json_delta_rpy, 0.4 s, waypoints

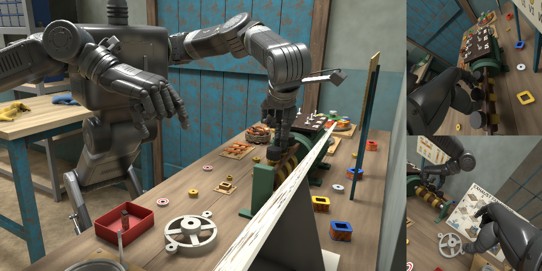R 514 -153 240, 18 28 -94, 82 48 31, 51, tips 15 2 124, 15 91 126, 6 44 74, -10 41 66, -22 39 60. L 558 156 160, -1 1 -100, 68 -73 -1, 37, tips 15 -21 124, 24 -72 126, 6 -72 125, -10 -40 66, -21 -39 59. Camera 1002 -451 414, -74 60 -32, 63 78 1

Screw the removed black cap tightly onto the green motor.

{"right": {"position": {"x": -0.2, "y": 0.0, "z": -0.5}, "rotation": {"roll": 0.0, "pitch": 0.1, "yaw": 0.0}, "thumb": {"thumb_x": 0.1, "thumb_y": -0.5, "thumb_z": 0.0}, "index": {"index_x": 0.0, "index_y": 0.2, "index_z": 0.0}, "middle": {"middle_x": 0.0, "middle_y": 0.0, "middle_z": 0.1}, "ring": {"ring_x": 0.0, "ring_y": 0.0, "ring_z": -0.6}, "little": {"little_x": 0.2, "little_y": 0.0, "little_z": 0.1}}, "left": {"position": {"x": 0.8, "y": -0.6, "z": 0.3}, "rotation": {"roll": -0.4, "pitch": -0.6, "yaw": 10.5}, "thumb": {"thumb_x": 0.0, "thumb_y": -0.1, "thumb_z": 0.0}, "index": {"index_x": 0.1, "index_y": -0.3, "index_z": 0.1}, "middle": {"middle_x": 0.0, "middle_y": 0.4, "middle_z": 0.1}, "ring": {"ring_x": -0.1, "ring_y": 0.0, "ring_z": -0.6}, "little": {"little_x": 0.3, "little_y": 0.0, "little_z": 0.0}}}
